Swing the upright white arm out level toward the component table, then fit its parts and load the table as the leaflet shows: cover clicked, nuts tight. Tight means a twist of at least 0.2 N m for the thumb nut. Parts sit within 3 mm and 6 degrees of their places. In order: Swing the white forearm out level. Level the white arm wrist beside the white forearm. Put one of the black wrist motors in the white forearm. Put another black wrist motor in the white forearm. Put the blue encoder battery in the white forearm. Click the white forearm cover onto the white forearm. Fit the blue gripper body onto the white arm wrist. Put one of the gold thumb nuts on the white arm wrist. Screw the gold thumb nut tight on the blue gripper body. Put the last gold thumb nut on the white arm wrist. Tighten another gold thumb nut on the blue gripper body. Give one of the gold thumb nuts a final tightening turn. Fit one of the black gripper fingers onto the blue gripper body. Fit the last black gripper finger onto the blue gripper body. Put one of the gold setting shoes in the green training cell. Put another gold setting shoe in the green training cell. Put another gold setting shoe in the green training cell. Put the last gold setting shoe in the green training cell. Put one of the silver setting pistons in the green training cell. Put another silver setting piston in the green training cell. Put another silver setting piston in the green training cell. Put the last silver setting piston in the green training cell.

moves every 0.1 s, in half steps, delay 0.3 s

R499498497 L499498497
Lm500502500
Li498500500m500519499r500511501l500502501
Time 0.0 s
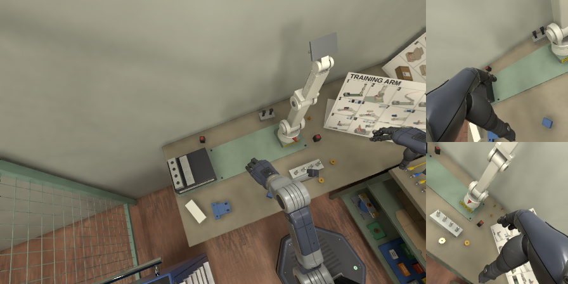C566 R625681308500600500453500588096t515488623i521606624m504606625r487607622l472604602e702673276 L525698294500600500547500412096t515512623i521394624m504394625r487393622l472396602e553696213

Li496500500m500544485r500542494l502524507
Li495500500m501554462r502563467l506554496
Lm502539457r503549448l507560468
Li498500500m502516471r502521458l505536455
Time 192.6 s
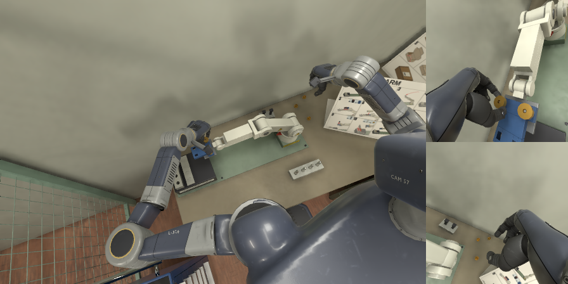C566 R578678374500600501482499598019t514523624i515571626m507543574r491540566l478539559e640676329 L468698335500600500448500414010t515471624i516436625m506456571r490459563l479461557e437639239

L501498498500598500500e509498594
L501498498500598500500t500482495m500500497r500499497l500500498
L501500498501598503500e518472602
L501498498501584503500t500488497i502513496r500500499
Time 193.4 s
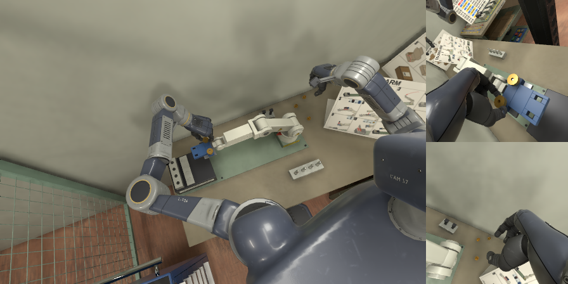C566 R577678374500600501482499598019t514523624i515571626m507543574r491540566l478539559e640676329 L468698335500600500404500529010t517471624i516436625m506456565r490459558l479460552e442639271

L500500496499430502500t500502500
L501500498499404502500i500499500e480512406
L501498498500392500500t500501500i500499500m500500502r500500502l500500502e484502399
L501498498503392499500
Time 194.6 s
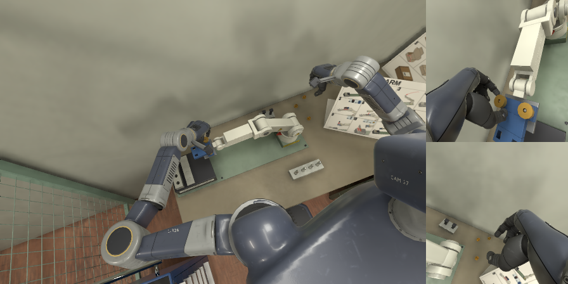C566 R577678374500600501482499598019t514523624i515571626m507543574r491540566l478539559e640676329 L468698335500600499469499405017t515476624i515430625m506457571r490460565l478460557e436625239

L500498500502434501500l500501501
L502498501502424501500
L502500501500408500500e505550572
L500500500499396502500
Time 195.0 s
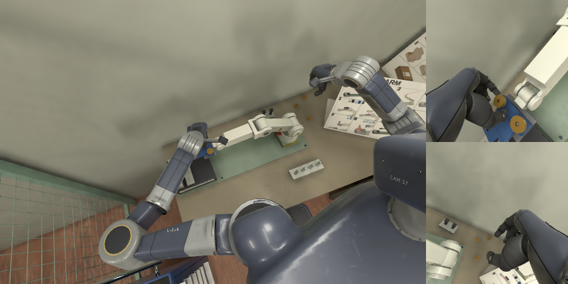C566 R577677374500600501482499598019t514523624i515571626m507543574r491540566l478539559e640676329 L468698334500600499509499400018t515476624i515430625m506457573r490460566l479460559e436628239

L500498500499392502500e524544618
L503498499499414502500
L503500497497458501500
hold
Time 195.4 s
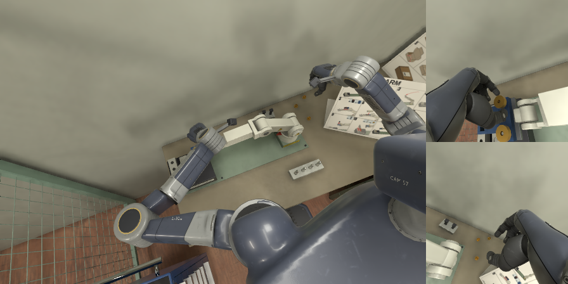C566 R577677374500600501482499598019t514523624i515571626m507543574r491540566l478539559e640676329 L468698335501600500568500426018t515476624i516430625m506457574r490460566l478461560e437639252

hold
Lt500496500i500504500
hold
Lt500496500i500504500
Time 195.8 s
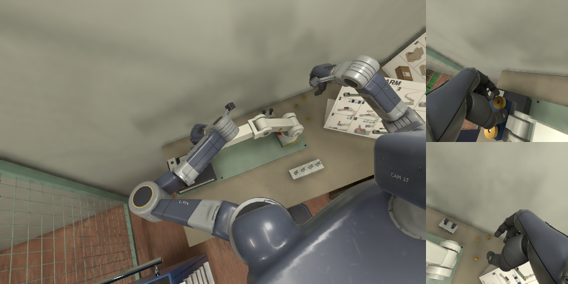C566 R578678374500600501482499598019t514523624i515571626m507543574r491540566l478539559e640676329 L468698335500600500591500458018t515476624i516430625m506457574r490460566l478461560e441644264

Lt500497500i500504500
L501498498t500497500i500505500
Lt500497499i500504499
Lt501490497i501511496m500500498r500500498l501499498
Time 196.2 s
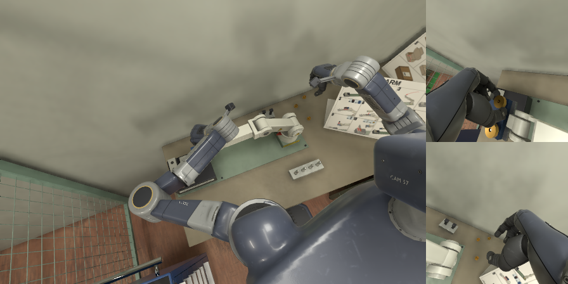C566 R577677374500600501482499598019t514523624i515571626m507543574r491540566l478539559e640676329 L468698335500600500591500458013t515473624i516433625m506457574r490460566l478461560e441644264

Lt502482495i503517494m500500497r500500497
L501498498500522500500t502481494i503518494m500500497r500500497l501500497
L501498498500562500500i503518494m500500497r500500497l500500498e480474436
L501498498502590501500m500500497r500500497l500500498e476460406
L502498496500600500500m500500497r500500497l500500498
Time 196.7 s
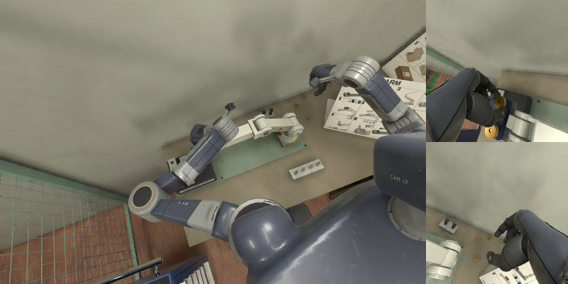C566 R577677374500600501482499598019t514523624i515571626m507543574r491540566l478539559e640676329 L468698335500600500590500456009t515471624i516436625m507457572r490460564l479460558e441644264

L502498496501596498500m500500497r500500497l501499498e491452417
L502500496501586498500
Re497500501 L503500497501578498500m500500497r500499497l500499498e498432471
L501498498501568498500
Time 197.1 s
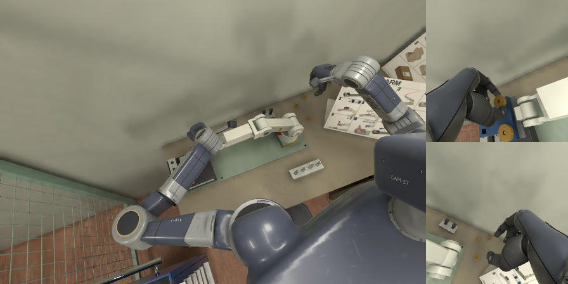C566 R577677374500600501482499598019t514523624i515571626m507543574r491540566l478539559e640676329 L468698335500600499536499407009t516470624i516436625m507456567r490460560l479460554e436634244

L500498500503560499500
L500498500503558499500m500499498r499499499l500499498
L500498500500562500500e500558496
L500498500500570500500e505610498
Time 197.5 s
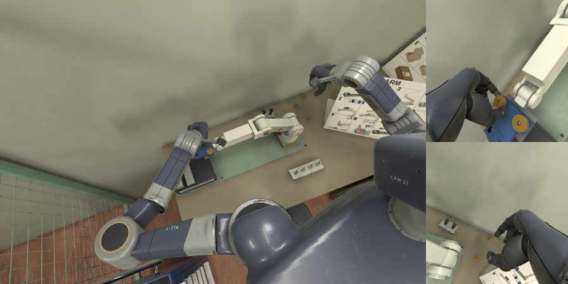C566 R577677374500600501482499598019t514523624i515571626m507543574r491540566l478539559e640676329 L468698335500600499485499401009t516470624i516436625m507456565r490459557l479459552e436623240

L501498498501576498500t500482494r500498499e509602515
L502498496500584500500
L502498496499596502500
L503498499500602500500e507508593
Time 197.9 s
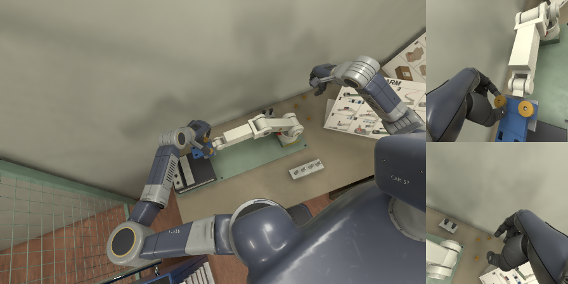C566 R577677374500600501482499598019t514523624i515571626m507543574r491540566l478539559e640676329 L468698335500600500439500421010t517470624i516436625m507455563r490458556l478458551e437639240

L503498499500602500500
L502498496500602500500e516478603
L502498496499600502500t500484495i502518494e521466606
L503498499499568502500t500493498i501508498
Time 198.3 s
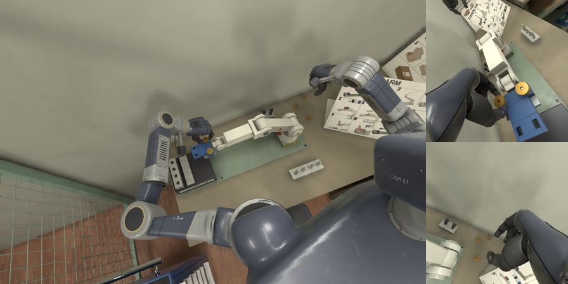C566 R577677374500600501482499598019t514523624i515571626m507543574r491540566l478539559e640676329 L468698335500600500404500473010t516470624i516436625m507455563r490457556l478458551e438643252

L503498499499524502500t501500500i501500500
L502498496500492500500t500501500i501498500
L500498496500476500500t500502500i500497500
L500498496500448500500t500502500i500497500e486506457
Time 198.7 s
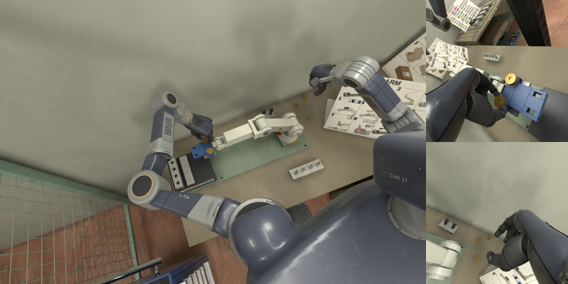C566 R577678374500600501482499598019t514523624i515571626m507543574r491540566l478539559e640676329 L468698335501600500405501530011t516471624i515435625m507455563r490457556l478458551e442638271

L501500498499416502500i500498500
L501500498499396502500m500500501e482512398
L501498498502390501500t499502500m500501505r500501502l500501501e487504396
L502498496503396499500i499499500m500502507r500502506l501502505e492488409
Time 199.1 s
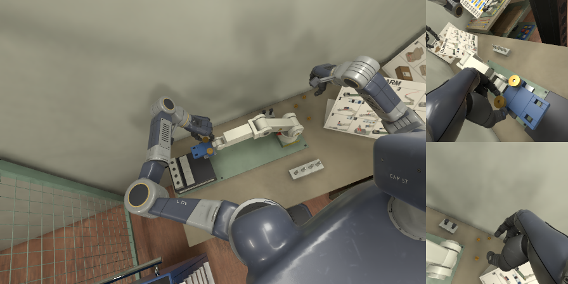C566 R577677374500600501482499598019t514523624i515571626m507543574r491540566l478539559e640676329 L468698335500600500400500502015t516474624i516432625m507455563r490457556l478458551e440639266

L501498498503406499500m500501507r500502504l500502504
L503498499502416501500m500500506r500502506l500501506e494444454
L503498499502426501500m499499504r500501505l500501504
L503498499500434500500l501500504
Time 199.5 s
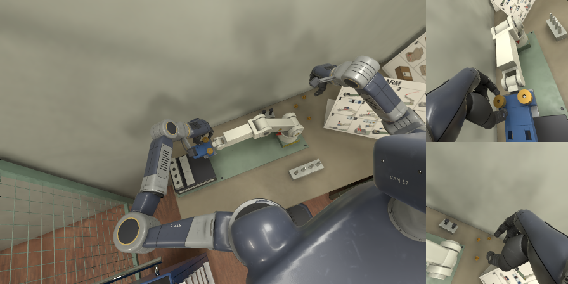C566 R577677374500600501482499598019t514523624i515571626m507543574r491540566l478539559e640676329 L468698335500600499434500425016t515475624i515431625m507457570r490459560l478460554e437638242

L503498497500438500500r500500502e498470499
Re500498500 L503500497500440500500m500500501e499502502
L501500498501436498500
L501498498500434500500
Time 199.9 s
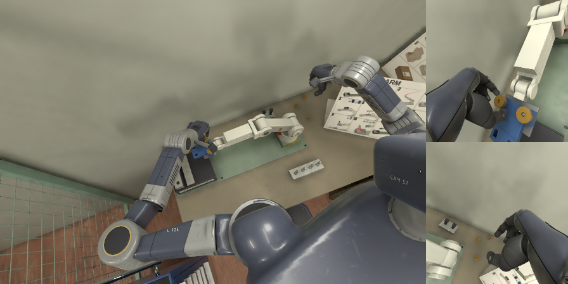C566 R577677374500600501482499598019t514523624i515571626m507543574r491540566l478539559e640676329 L468698335499600499474499403017t515476624i515430625m506457573r490460565l479461559e436627239

L502498501502432501500
L502498501502416501500e504548556
L500498500499400502500
L500498500499394502500e519546611
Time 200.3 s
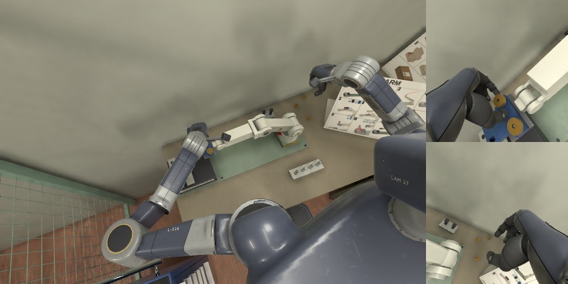C566 R577677374500600501482499598019t514523624i515571626m507543574r491540566l478539559e640676329 L468698335500600500527500404017t515476624i515430625m506457574r490460566l479461560e436633241

L501500498499398502500
L503500497499434502500
hold
L500498496
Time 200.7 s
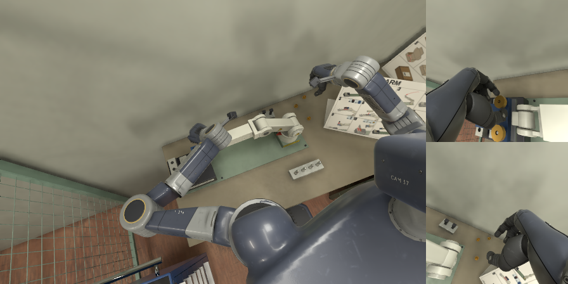C566 R577677374500600501482499598019t514523624i515571626m507543574r491540566l478539559e640676329 L468698335501600501581500441017t515476624i515430625m506457574r490460566l479461560e438641255

hold
hold
hold
L502502501
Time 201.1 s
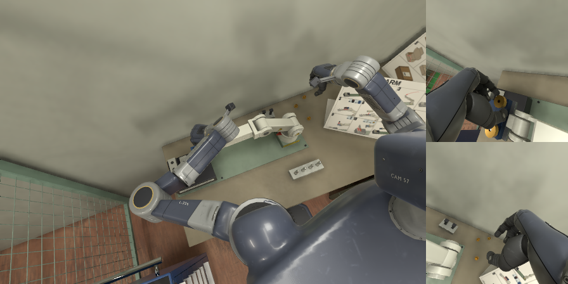C566 R577677374500600501482499598019t514523624i515571626m507543574r491540566l478539559e640676329 L468697335500600501591500458017t515476624i515430625m506457574r490460566l479461560e441645264

hold
hold
hold
Lt500496500i500505500
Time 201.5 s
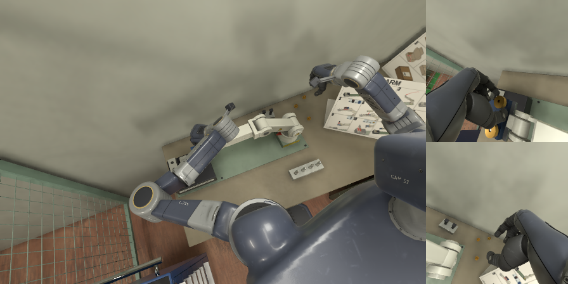C566 R577677374500600501482499598019t514523624i515571626m507543574r491540566l478539559e640676329 L468698335500600500591500457017t515476624i515430625m506457574r490460566l479461560e441645264

hold
Li500505500
Lt500497500i500501500
Li500505499
Lt501489497i502512496m500500497r500500498l500500498
Lt501483495i503519494r500500497
Lt501482494i503519493m500500497r500500497l501500497
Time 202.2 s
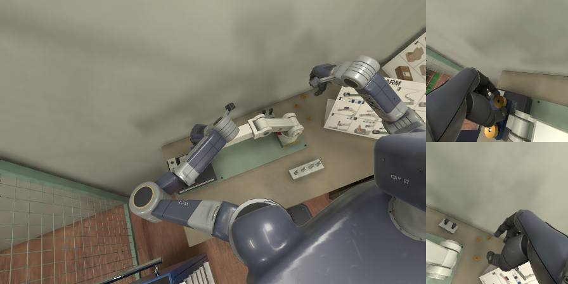C566 R577677374500600501482499598019t514523624i515571626m507543574r491540566l478539559e640676329 L468698335500600500591500457012t515472624i515434625m506457574r490460566l479461559e441645264

L501498498500522500500t501481494m500500497r500500497e491486481
L501498498500562500500t501488497i502513497m500500497r500500497l501499498
L500498496500590500500t500493498i501508498m500500497r500500497l500500498e476460406
L500500496500600500500t500491498i501510498m500500497r500500497l500500498
L500500496501596498500t500488497i501512497m500500497l500500498e491450417
L502500496501586498500t500486496i502514496m500500497r500499498l500499498
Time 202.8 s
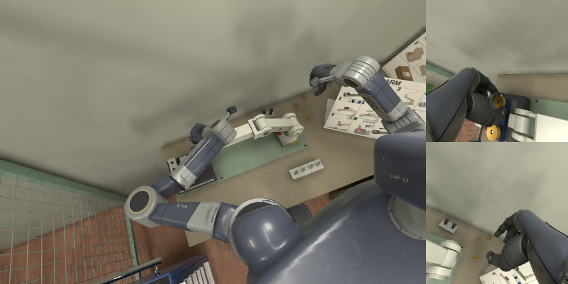C566 R578678374500600501482499598019t514523624i515571626m507543574r491540566l478539559e640676329 L468698335500600500574500433010t516471624i516436625m506457569r490460561l479460555e438639253

Re500500500 L501500498501578498500t500484495i503518494m500500497r500499498l500499498e498432471
L501500498501570498500t500482494i503520493m500499498l500499498
L498498499503562499500r499499499
L498498499502558501500m500499499l500499499
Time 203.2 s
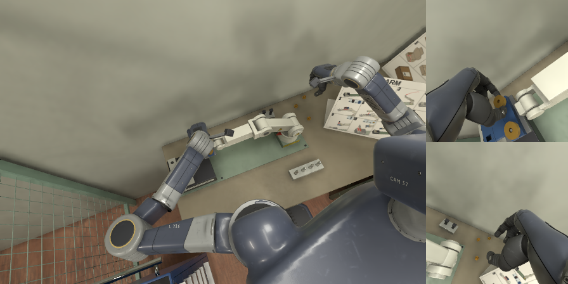C566 R577677374500600501482499598019t514523624i515571626m507543574r491540566l478539559e640676329 L468698335500600499515499401010t516471624i515435625m506457565r490460558l479459553e436627240

L498498499500560500500r500499499e500558496
L500498500500568500500e505610498
L501498498501576498500e510606517
L501500498501584498500t499482494r499499500
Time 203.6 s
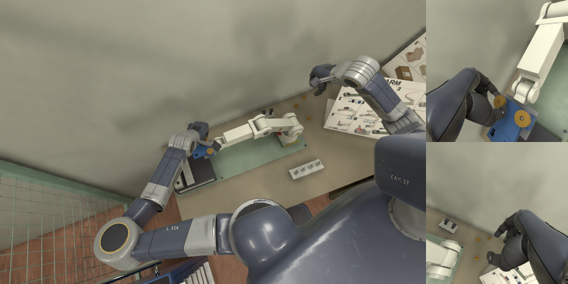C566 R578678374500600501482499598019t514523624i515571626m507543574r491540566l478539559e640676329 L468698335499600500468499405010t517470624i515436625m506455563r490459557l478458551e436628239

L501500498500594500500
L501498498499600502500e506506595
L501498498497602501500
L501498498498602499500e516478608
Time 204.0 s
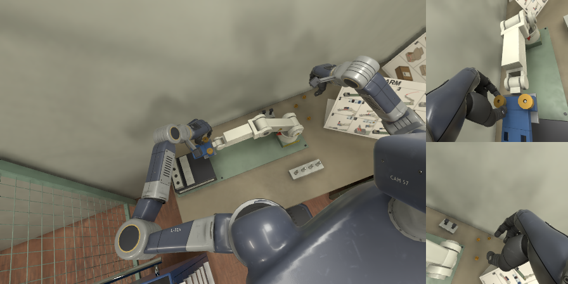C566 R577677374500600501482499598019t514523624i515571626m507543574r491540566l478539559e640676329 L468698335500600500427500432010t517470624i515436625m506455563r490458556l478458551e438642243

L501498498500602500500t498484495i503518494e522468604
L501498498499570502500t499493498i501508498
L502498496497524501500t500501500i500499500
L502498496499492502500t500502500i500498500
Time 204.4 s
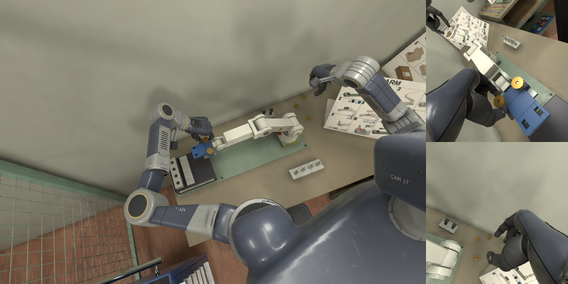C566 R577678374500600501482499598019t514523624i515571626m507543574r491540566l478539559e640676329 L468698335501600501400501510010t517470624i515436625m506455563r489458556l478458551e441639268

L502498496499478502500t500502500i500497500
L502498496500450500500t500502500i500497500e486504457
L501500498500414500500
L499500497500394500500t500501500e481510400
